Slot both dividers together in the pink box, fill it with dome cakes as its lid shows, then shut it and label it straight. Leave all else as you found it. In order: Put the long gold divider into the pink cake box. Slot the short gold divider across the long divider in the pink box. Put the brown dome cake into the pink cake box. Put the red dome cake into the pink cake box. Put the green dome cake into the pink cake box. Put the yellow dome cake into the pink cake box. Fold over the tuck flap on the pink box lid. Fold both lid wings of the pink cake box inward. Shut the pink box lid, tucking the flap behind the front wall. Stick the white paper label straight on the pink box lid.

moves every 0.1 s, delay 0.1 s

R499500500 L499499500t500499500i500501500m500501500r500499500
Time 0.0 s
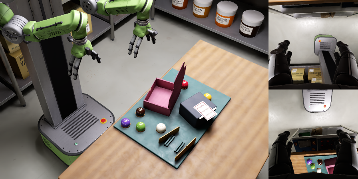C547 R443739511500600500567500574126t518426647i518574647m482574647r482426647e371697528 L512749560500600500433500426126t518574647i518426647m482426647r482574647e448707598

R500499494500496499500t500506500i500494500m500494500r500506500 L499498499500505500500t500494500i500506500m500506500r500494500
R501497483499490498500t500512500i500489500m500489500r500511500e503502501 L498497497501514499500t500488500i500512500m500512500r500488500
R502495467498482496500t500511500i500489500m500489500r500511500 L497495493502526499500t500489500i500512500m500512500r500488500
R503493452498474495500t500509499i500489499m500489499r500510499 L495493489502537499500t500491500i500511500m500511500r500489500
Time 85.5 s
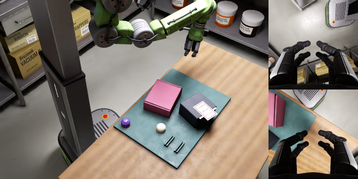C547 R570741537483599498521506598029t519477646i518522646m482522647r482478647e507697517 L517742644500600499409500459015t519516647i518485646m482484646r482516646e451692605

R515501430493549510500
R515501430493549510500
R515502430493549510500
R515502430492549510500
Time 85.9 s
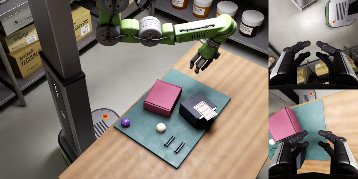C547 R576742508469595506577522560029t519477646i518522646m482522647r482478647e517688509 L517742644500600499409500459015t519516647i518485646m482484646r482516646e451692605

R514501431492548510500
R514501432493548510500
R513501435493546509500
R512501438493543508500
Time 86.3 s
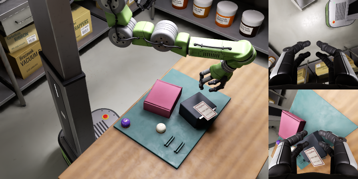C547 R582743481463590522592539496029t519477646i518522646m482522647r482478647e530682494 L517742644500600499409500459015t519516647i518485646m482484646r482516646e451692605

R511502441493541508500
R509505447494538507500e518498461 Le501499501
R507508454494534506500
R504511465495527505500
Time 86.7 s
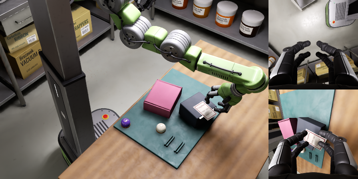C547 R586745460467588533573547449029t519477646i518522646m482522647r482478647e539681477 L517742644501600500409500459015t519516647i518485646m482484646r482516646e451692605

R502511477496518503500e505500482
R500507489498509501500e502497491
R500501497499503499500
hold
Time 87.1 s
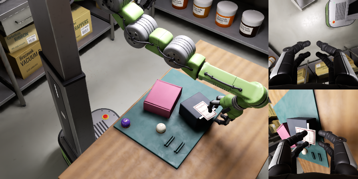C547 R587749449471588538552548429029t519477646i518522646m482522647r482478647e542681468 L517742644500600500409500459015t519516647i518485646m482484646r482516646e451692605

hold
hold
hold
R497501499 Le500495500
R495503498
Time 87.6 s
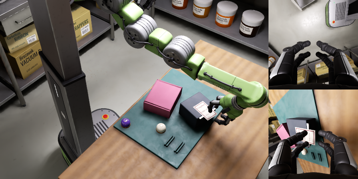C547 R587749449472588538552547429029t519477646i518522646m482522647r482478647e541681468 L517742644500600500409500459015t519516647i518485646m482484646r482516646e451692605

R492505498
R491507499500501499500
R491508503
R492508507
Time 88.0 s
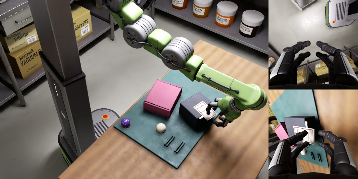C547 R585751448472588538552547429029t519477646i518522646m482522647r482478647e540683468 L517742644500600500409500459015t519516647i518485646m482484646r482516646e451690605

R491506509
R492502510
R493499508
R495497505
